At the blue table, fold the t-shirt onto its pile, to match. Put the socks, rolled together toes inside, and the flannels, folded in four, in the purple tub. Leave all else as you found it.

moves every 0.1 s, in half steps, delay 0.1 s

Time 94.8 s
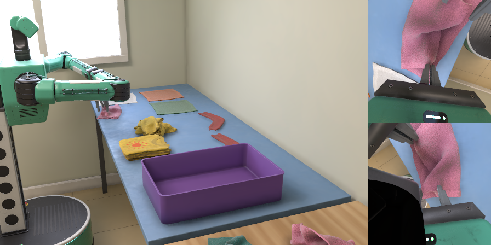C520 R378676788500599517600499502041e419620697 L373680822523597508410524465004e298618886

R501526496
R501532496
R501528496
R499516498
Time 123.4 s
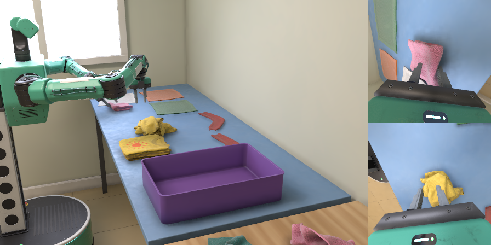C520 R440650742501600500594499533035e422603651 L388677822557580520424560474040e300624885

L476486490493500521500
L474484490492500523500
L474478490492500523500
L474472490493500521500e511476498
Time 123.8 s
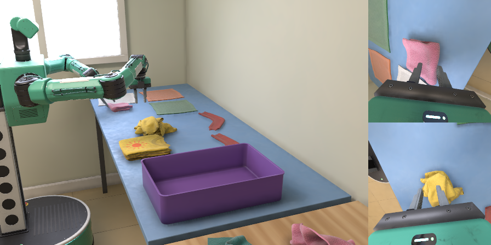C520 R440650742501600500594499533035e422603651 L383674820543589515416546471040e302621885

L474464490493500521500e511474498
L476462490493500521500e513476497
L485476492495500513500
hold
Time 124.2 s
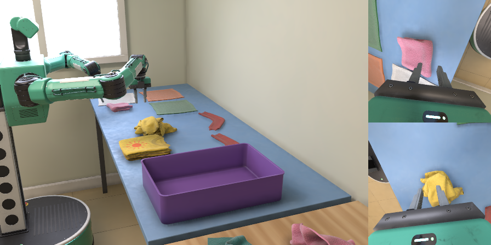C520 R439650741501600500594499533035e422603651 L378667818530595510410531469040e303616885

hold
L498498500
hold
B506500500
B515500500
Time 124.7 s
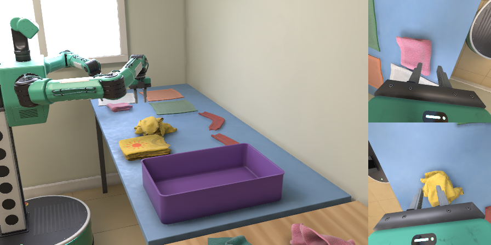C520 R440650742501600500594499533035e422603652 L378667818529595510410531469040e304616885

B526500500
B535500500
B543500500
B549500500
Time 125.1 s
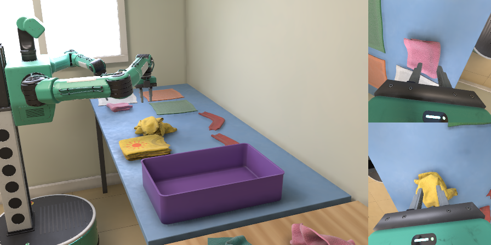C520 R451650746501600500594499533035e436603657 L390667823529595510410530469040e317616890

L499498498 B553500500
B554500501
B554500501
B551500500
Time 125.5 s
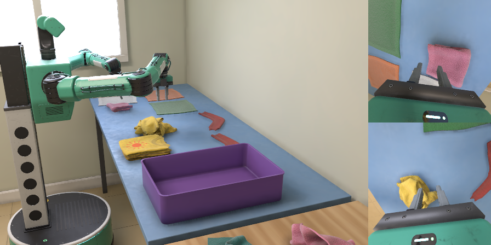C520 R473650754501600500594500533035e458603664 L412667830529595510410530469040e339616898

B546500500
B540500500
B532500500
B522500500
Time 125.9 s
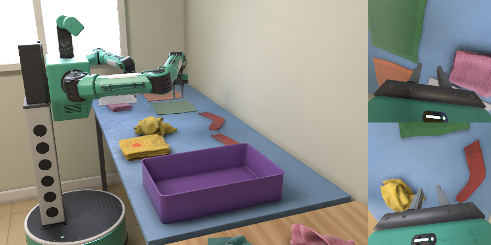C520 R492650760500600500594500533035e475603670 L430667837529595510410530469040e356616904

B511500500
hold
hold
hold
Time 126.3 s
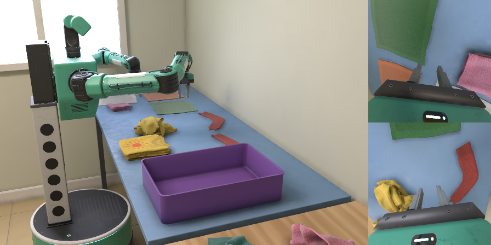C520 R495650761501600500594499533035e478603671 L433667838529595510410531469040e358616905

hold
hold
hold
hold
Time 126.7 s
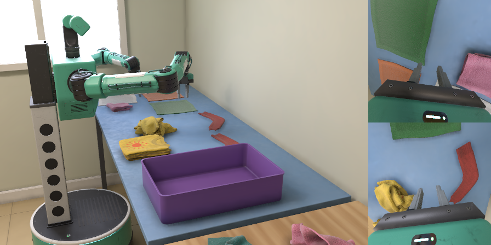C520 R496650761501600500594500533035e478603671 L434667838529595510410530469040e359616905

R502502517 L511494505500500502500
R508506537 L524490510499500506500
R510510552500502500500 L536490515498502508500
R511512558 L543488519498502510500
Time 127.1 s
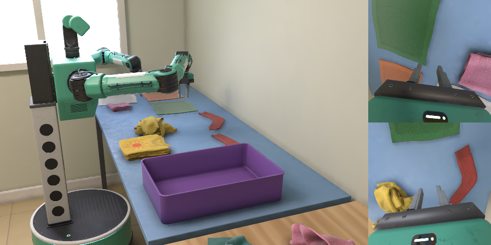C520 R497651767500600500595500533035e479604678 L437666840526596509409528469040e362615904

R510514560500502500500 L548488522496502509500
R512518562 L555490521496502509500
R515520567 L562492525497502512500
R517522568502502500500e497510573 L568494527497502512500
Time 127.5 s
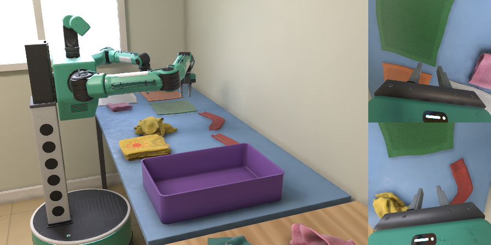C520 R500655781500600499595500531035e480606693 L449664845518598506407519470040e369615902

R516526563e495510573 L572496527497502512500
R514528561500502498500e491510572 L574496528497500512500
R515528557500502498500 L575500528496502509500e557496475
R517528551 L577506529496502507497
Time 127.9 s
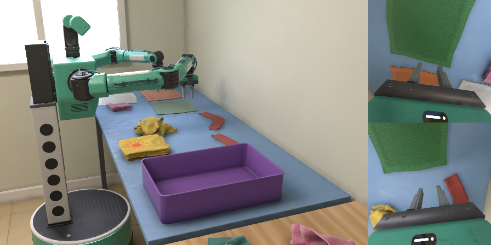C520 R504661796500600500595500530035e478608709 L465664851509600503405509470040e381614897

R516530545502502499500 L577512529499502506500
R513532540 L575522528499500506500
R512530534500502500500 L572528527499500506500
R509528529 L566528524499502504500
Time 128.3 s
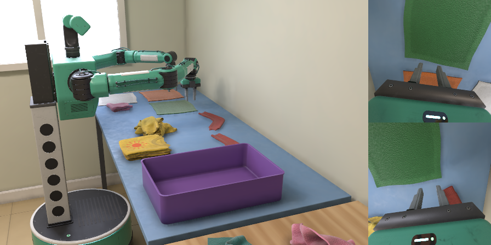C520 R507668806500600500596500529035e475612720 L482668858503600500404503471037e394616890

R509526523 L557526520501502502500
R506520516 L546520515501500502500
R502510509 L525512508
hold
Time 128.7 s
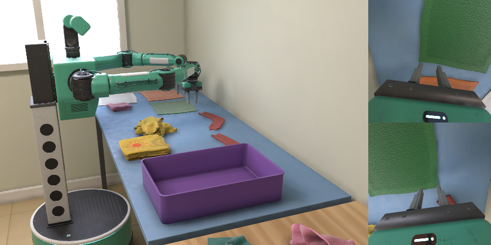C520 R510674811500600500596501528035e473615726 L494674863500600500404500472037e403618883

hold
L499496498
L500498498500500500500e505494495
R501506496 L501506496
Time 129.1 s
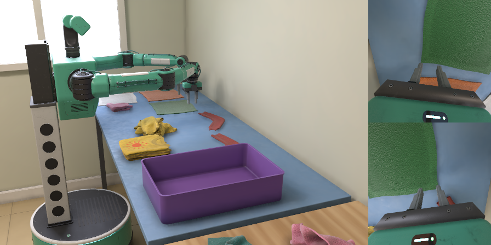C520 R509674811500600500596500528035e473615726 L494674863500600500404500472037e403617883

R501512494 L501512496
R502518492 L503518497
R502522492 L503522495
R504526493 L503524495
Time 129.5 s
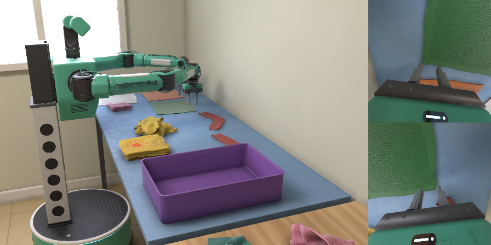C520 R510677810500600500596500528035e473618725 L495677863500600500404500472037e403619882

R504524493 L505522495
R501520494 L503520495
R501514494 L501516494
R499508496
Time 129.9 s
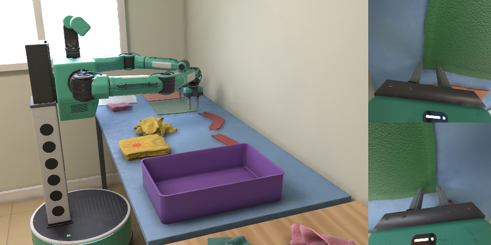C520 R511683810500600500596500528035e473620725 L496683862500600500404500472037e404622881

hold
L498498500
hold
hold
hold
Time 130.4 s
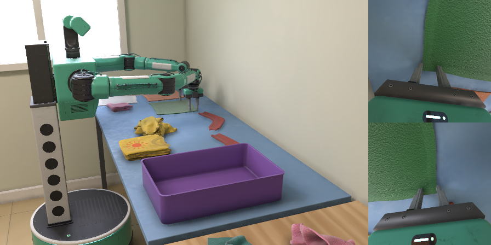C520 R511683809500600500596500528035e473621725 L496683862500600500404500472037e404622881

R499498496 L499498498
R499502496 L499500498
R499504498 L499504498
R499506498 L499504498
R499506498 L499504498
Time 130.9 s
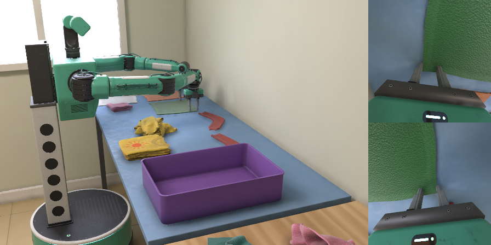C520 R511684809500600500596500528035e473621725 L496684862500600500404500472037e405622881

R499506498 L499504498500500500497
R497506497500502500490 L499506498500500500490
R495506497500502500490 L497506497
R493506496500500500497 L493504496500500500495
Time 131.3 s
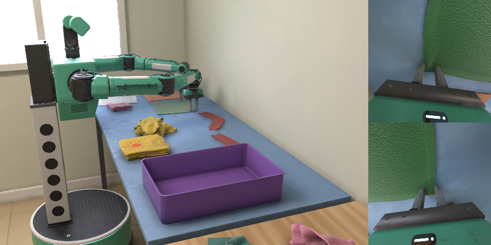C520 R511684809500600500596500528026e473621725 L496685862500600500404500472027e404623881

R491506496 L491506496
R491506496500500500492 L493506496500500500493
R491506494 L491504496
R493506494500500500494 L490506498500500500495
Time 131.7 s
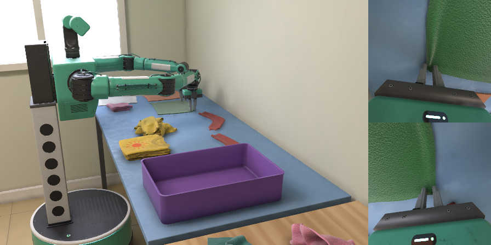C520 R509684809500600500596500528016e473621724 L495685861501600500404501472016e403623882

R493506494 L490506498
R491506494500500502495 L490506498501500502496
R491506494 L490506498
R493506496 L493506496
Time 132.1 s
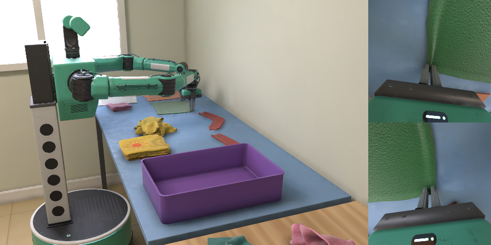C520 R508684808500600500596500528008e474622722 L494685861500600500404500472006e402623883

L494504499500500500500
hold
L496506499
R499504496
